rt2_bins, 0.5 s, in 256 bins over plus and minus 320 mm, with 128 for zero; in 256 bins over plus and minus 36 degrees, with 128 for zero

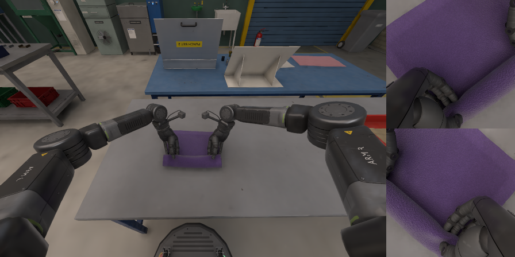R 435 -91 37, -78 16 -61, 63 20 -75, 18, tips 15 30 124, 21 63 125, 4 64 125, -12 59 122, -28 61 109. L 438 87 38, -78 -16 -61, -63 19 75, 21, tips 15 -29 125, 21 -64 125, 4 -66 125, -12 -60 122, -28 -61 109. Base. Head 0 46. Camera 87 0 607, 68 0 -74, 0 -100 0

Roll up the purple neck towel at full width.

0 131 128 127 128 79 128 184 128 126 128 128 130 128 128 129 128 128 132 128 128 131 128 131 128 128 128 79 128 186 128 130 128 128 126 128 128 127 128 128 125 128 128 124 128 128 128 128 128 128
